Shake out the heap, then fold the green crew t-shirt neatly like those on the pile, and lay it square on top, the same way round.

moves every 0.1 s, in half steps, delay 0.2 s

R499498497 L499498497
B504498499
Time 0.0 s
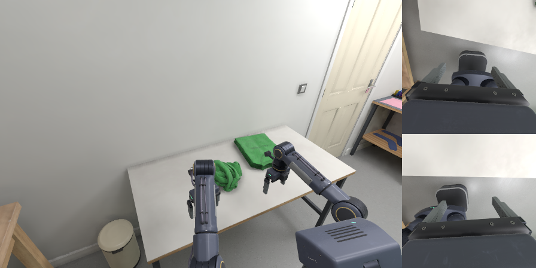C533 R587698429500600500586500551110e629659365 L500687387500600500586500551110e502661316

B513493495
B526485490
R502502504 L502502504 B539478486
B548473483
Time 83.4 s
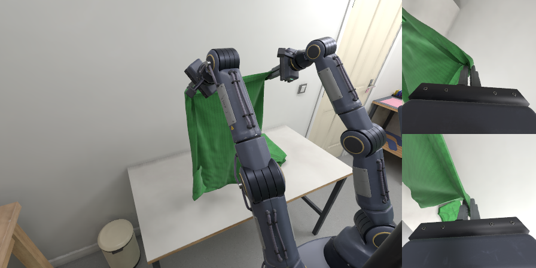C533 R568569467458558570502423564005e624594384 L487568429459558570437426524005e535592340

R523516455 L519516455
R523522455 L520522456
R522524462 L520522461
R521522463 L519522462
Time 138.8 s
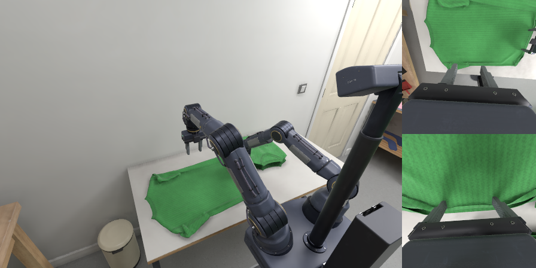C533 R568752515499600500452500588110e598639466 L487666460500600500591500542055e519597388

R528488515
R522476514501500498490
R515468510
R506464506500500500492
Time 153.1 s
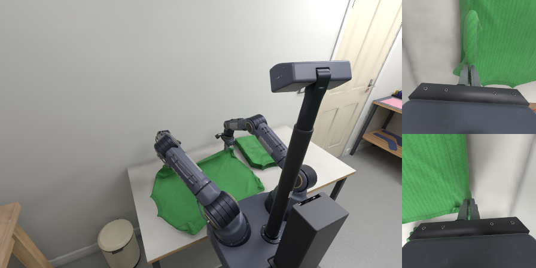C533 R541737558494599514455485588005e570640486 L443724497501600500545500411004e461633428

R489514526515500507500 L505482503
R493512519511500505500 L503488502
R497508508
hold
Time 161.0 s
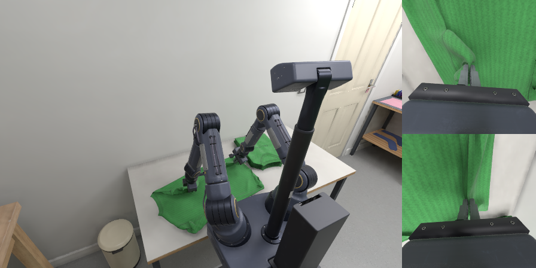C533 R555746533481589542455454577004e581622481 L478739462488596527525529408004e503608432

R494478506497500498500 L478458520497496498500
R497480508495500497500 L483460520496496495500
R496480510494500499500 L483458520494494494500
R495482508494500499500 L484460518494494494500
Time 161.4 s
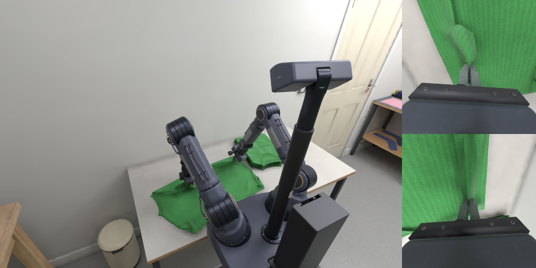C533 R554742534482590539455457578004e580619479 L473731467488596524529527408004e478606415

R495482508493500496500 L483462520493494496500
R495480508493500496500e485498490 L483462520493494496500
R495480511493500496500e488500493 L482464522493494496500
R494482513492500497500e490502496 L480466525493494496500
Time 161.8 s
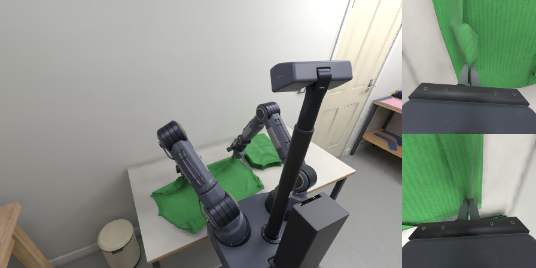C533 R553738537484592535454462580004e579618477 L469722471491598520534521408004e471606408

R494484513492500497500 L479468527493494496500
R492484514492500497500 L478470528493494496500
R492484514493500496500 L477474530493494496500
R493484515495500497500 L477476533492494495500
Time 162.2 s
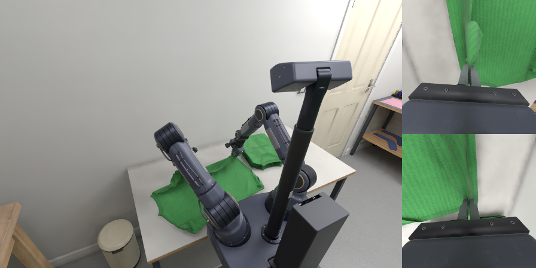C533 R551735539486595530453467582004e577617476 L465716477494599514538516409004e468608407

R493486515495500497500 L477478533492494495500
R492488516494500499500 L476480535492496497500
R489490517492500497500 L475486536492496497500
R489492517 L476492539493494496500
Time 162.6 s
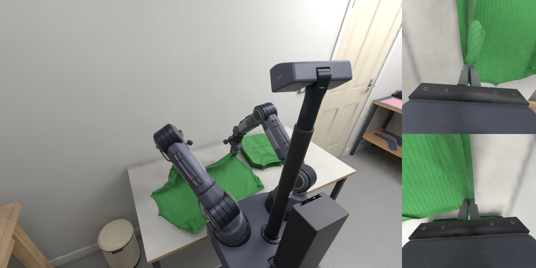C533 R550732543489596525452472583004e575619476 L460711484497600508543509410004e466611411

R489496517495500497500 L477496537495494497500
R491496518 L477498537496496500500
R491498518497500498500 L476498539496494500500
R491498518 L476500539497494498500
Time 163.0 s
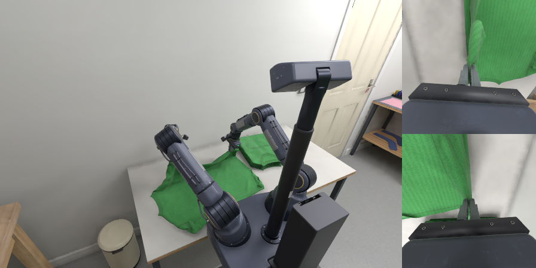C533 R547731547490597521452477585004e574622478 L454710492499600504546504411004e465617418

R489498517498500499500 L479498534497496498500
R493498512 L484498525
R496498507498500499500 L492498516500498500500
L497498505500498500500
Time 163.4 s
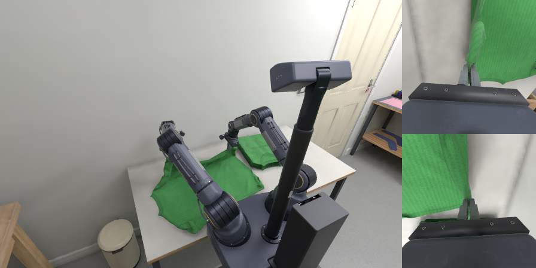C533 R545731551491598520452479585004e573625480 L449710500500600500549500413004e465625426

hold
hold
hold
hold
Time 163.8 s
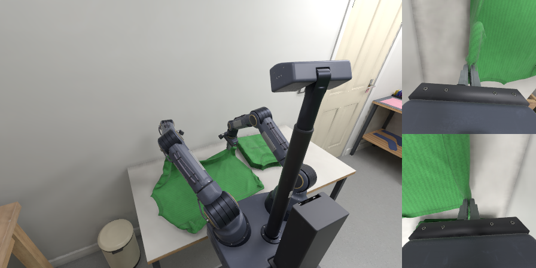C533 R544731551492598519452479585004e572627481 L448710501500600500549500413004e466627428

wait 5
L507504500500502500500
R503500495 L514512500500504500500
R505502492502500501500 L520518494502506501500
R508502486503500502500 L524518484503506502500
R511502483503500502500 L523514474505506503500
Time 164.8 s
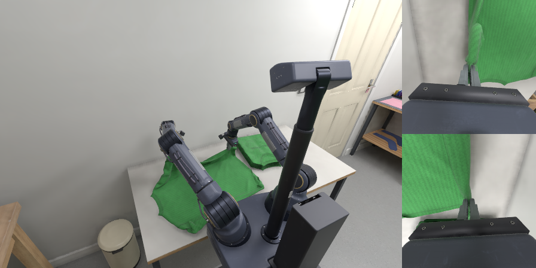C533 R545731551492598519452479585004e572627481 L450711502500600500548500412004e466628428

R512500481505500503500 L523508467505504503500
R512500481 L522502464506502501500
R511500479503500502500 L524500465504502500500
R510500480503500502500 L522502464503504502500
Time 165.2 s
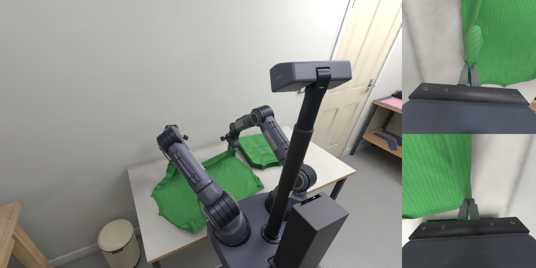C533 R547732548490597522452476584004e574624479 L454714496498600504545504411004e466623424

R513502480504500500500 L522504464503504502500
R513502482504500500500 L522502464505502503500
R513502480505500503500 L522504464505502503500
R512504481505498503500 L521508466505504503500
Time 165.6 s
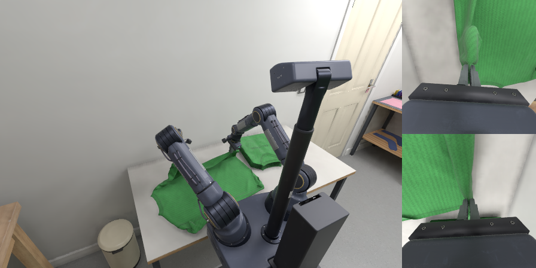C533 R549732544489596525452473584004e575620478 L459715489497600507543508410004e466617418

R512506481505500503500 L520514468506504501500
R511508483505500503500 L517516468506504501500
R509510482506500501500 L517520468507504504500
R510512485506500501500 L518522471507504504500
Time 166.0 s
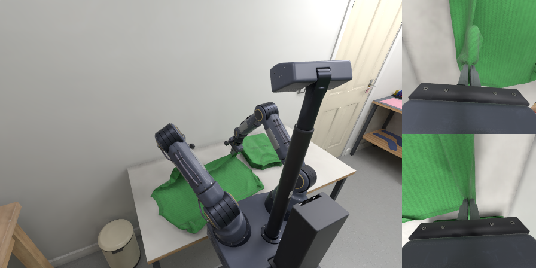C533 R551733541487595528453469582004e577618476 L463718483495599512540513409004e467612413

R510512485505500503500 L517524473505504503500
R508514486505500503500 L516526475505504503500
R508514486505500503500 L516528475507504504500
R507514488506500501500 L515528476507504504500
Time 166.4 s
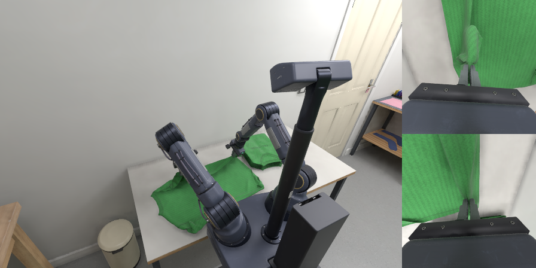C533 R552736538485594532453465581004e578617476 L466723477493598516537518409004e468610411

R507514488506500501500 L514530478507504504500
R505516489507500504500 L512532481507504504500
R506518490507500504500 L511534483508504505500
R507518493505500503500 L511534483508504505500
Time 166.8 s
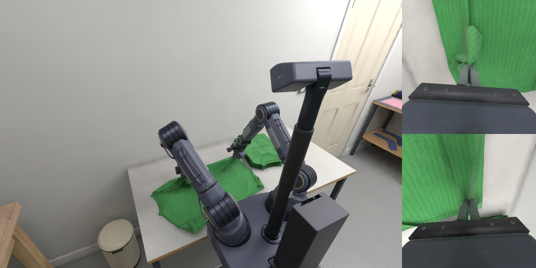C533 R554739535484592536454461580004e578618477 L469729473491597521534523409004e470609413

R505518492506500501500 L511534483508506505500
R503516492506500501500 L508532486507504504500
R501516494505500503500 L507532488505502503500
R502514497505500503500 L506528490505502503500
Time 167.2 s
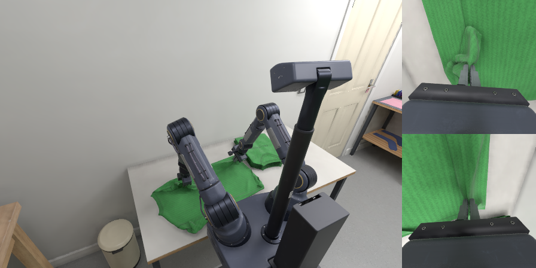C533 R555744534482590540455456578004e580620479 L471737470488596527530529409004e477609420

R504512498 L504520493504504505500
R502506497 L500510496504502505500e583522549
R502502497502500501500 Le544514527
hold
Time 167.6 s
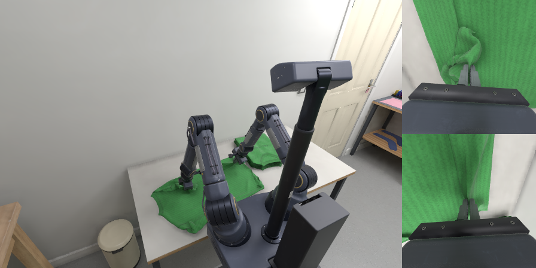C533 R555747534481589542455454577004e580622481 L472742468487594530528533410004e496612434

hold
hold
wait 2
L499500497
hold
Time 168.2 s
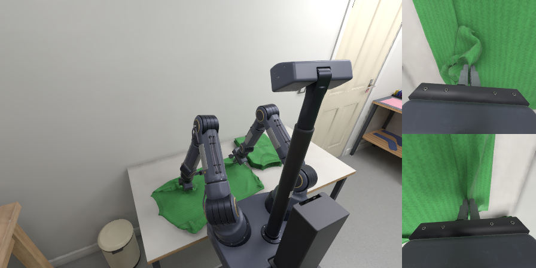C533 R555747533480588543456453576004e580622482 L471742468486594531528534410004e502613437

hold
hold
R498494499 L499492497498498499500
R498490499498500499500 L496482495498496496500e427478455
R498486499497500498500 L493478493496496495500e378478424
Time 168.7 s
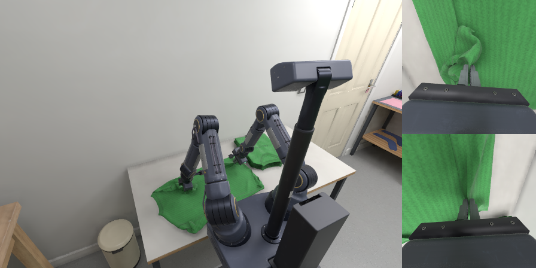C533 R555747533480588543456453576004e580622482 L471742468486594531528533410004e502613437

R497484501497500498500 L488472497498496496500e363488410
R499482502497500498500 L484468499497496498500e386496415
R500482504495500497500 L485462502497494498500e416502427
R499480506494500499500 L486460503494492494500e439502439
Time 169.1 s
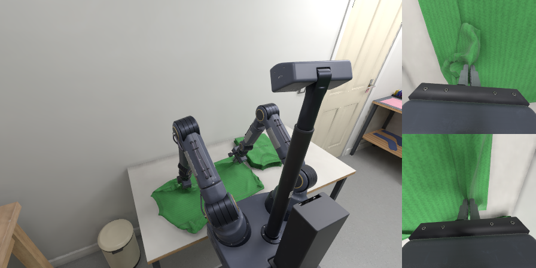C533 R554744534482589541455456578004e580621480 L469737468487595528532530410004e482609424

R495476508492500497500 L483454508494492494500
R495476508492500497500 L484456511494492494500
R494478510493498496500 L482458517494494494500
R494478513493500496500e486498492 L481460523496494495500
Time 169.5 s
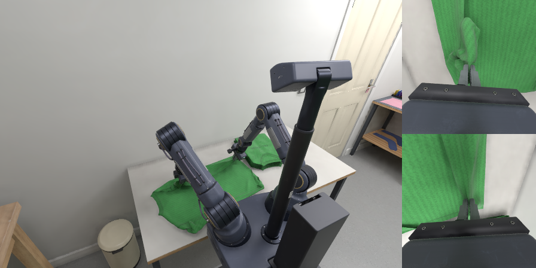C533 R554740535483592536454460580004e579618478 L465729469489597523537526411004e469609410

R493478515493500496500e485502493 L480462525495494497500
R492482514492500497500e488504497 L479466527495494497500
R492484516492500497500 L478468531495494497500
R489484517492500497500 L477474533496494495500
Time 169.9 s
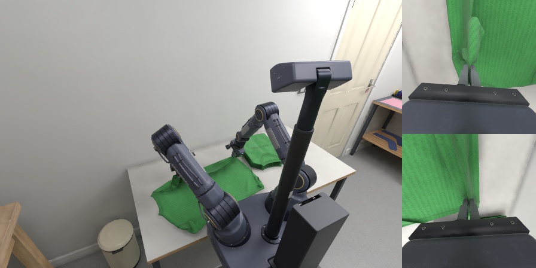C533 R552736538486594531453466581004e577617476 L461721474491598519542521412004e466609406

R491486518493500496500 L475476536497494498500
R492486516495500497500 L474480538
R490488515495500497500 L476482539500498500500
R490490515 L475484541502498501500
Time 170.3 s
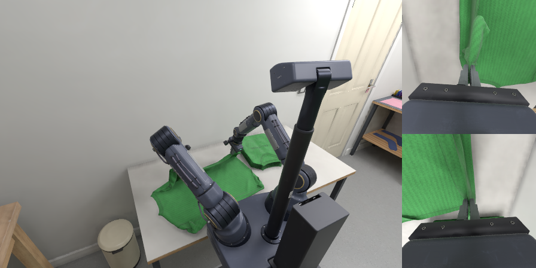C533 R550733542488596526452472583004e575619476 L456716481493599516546517413004e464612408

R489492517496500500500 L475486541502496501500
R491492518496500500500 L476488542
R491494518497500498500 L475490544
R492496516497500498500 L475494544503498499500
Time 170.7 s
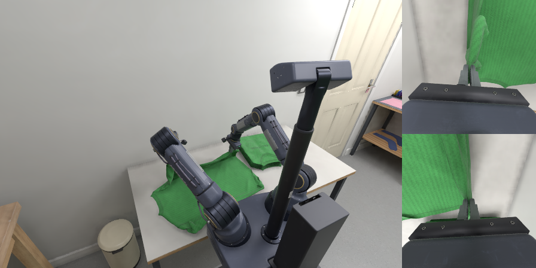C533 R548731546489597523452475584004e574621477 L450713490493598516548517414004e463615412

R492498516 L475498544
R491498518 L476504542503498502500
R491500518 L475508544505500503500
R492500516502500501500 L476512542505500503500
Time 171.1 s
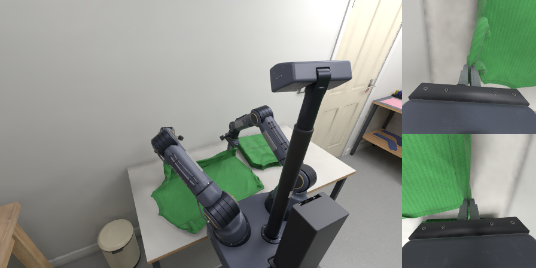C533 R546731549490597521452477585004e573624479 L445712499493598517549518415004e462621418

R492500514 L476516542505500503500
R492502514502500501500 L477518540505500503500
R494504513 L482516533505500503500
R496502510 L487514525
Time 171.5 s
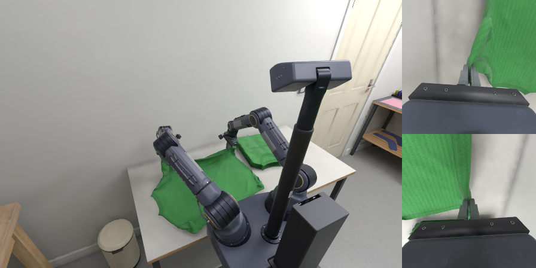C533 R543731553490597521452477584004e572627481 L439716508491598520548521415004e461629424

R498500503 L493508515503500502500
hold
hold
hold
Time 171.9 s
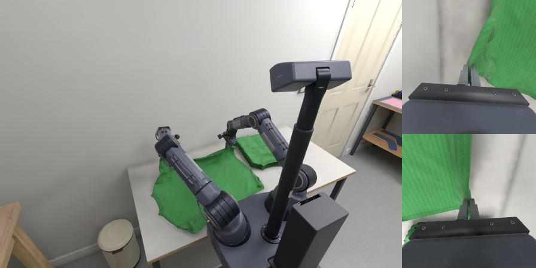C533 R542732555490597522452476584004e572629482 L437719513490597522548524416004e461634428

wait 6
R503498495 L505494492
R504496493 L511490483498500499500
R507494488 L515484472497500498500
R508494486 L519482465497502498500
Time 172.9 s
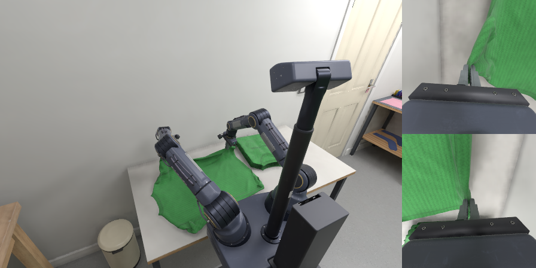C533 R542732555490597522452476584004e572629482 L437718513490597522548524416004e461634428

R510494485 L523482460497502498500
R511496483498500499500 L525484459497502498500
R512498481 L525488459494502499500
R511498483 L524490458494502499500
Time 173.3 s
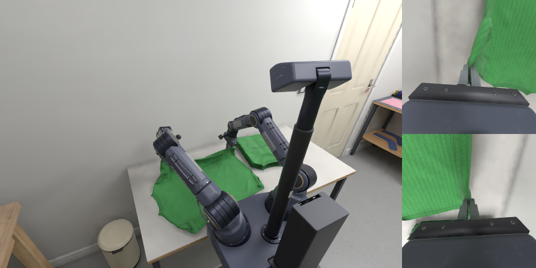C533 R544731553490597522452476584004e572627481 L440715506491598520547522415004e461627423

R511496483 L524492458496502500500
R511496483 L524496458498504499500
R512500481 L524500458498504499500
R512502481502500501500 L524500458500504500500
